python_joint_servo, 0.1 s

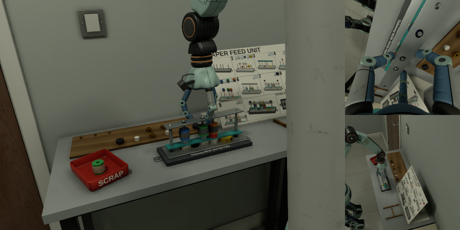R joints -9 21 118 -4 33 14, 405 58 107, 1 -2 -100, 100 -3 1, 54, tips 0 -26 147, 34 21 146, -33 22 147. Torso joints 271. Base. Camera -199 371 357, 89 -31 -34, -36 -93 -7
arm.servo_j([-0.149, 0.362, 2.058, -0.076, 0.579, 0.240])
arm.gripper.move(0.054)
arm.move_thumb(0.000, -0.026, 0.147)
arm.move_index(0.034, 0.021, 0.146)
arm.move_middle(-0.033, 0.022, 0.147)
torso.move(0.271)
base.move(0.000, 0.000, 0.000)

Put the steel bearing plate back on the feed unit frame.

arm.servo_j([-0.149, 0.365, 2.059, -0.075, 0.577, 0.239])
arm.gripper.move(0.040)
arm.move_thumb(0.000, -0.018, 0.145)
arm.move_index(0.033, 0.015, 0.146)
arm.move_middle(-0.032, 0.016, 0.146)
